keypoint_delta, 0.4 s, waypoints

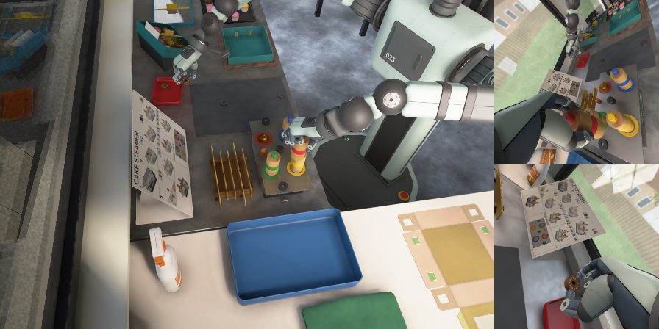R -174 810 879, -17 98 -8, -72 -18 -67, 10, tips 15 23 91, 15 53 92, 6 38 53, -8 36 47. L 160 698 546, -1 100 -1, 87 0 -49, 28, tips 12 -18 104, 19 -59 105, 4 -58 105, -9 -36 47. Base. Camera 929, 3 82 57, 100 -4 0

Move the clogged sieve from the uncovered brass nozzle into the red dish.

R437551546483497494489499522t501508496i502490495m500500500r500499501 L500500499488500508514500493t503472490i498518494m501512495r500500500 B500500500
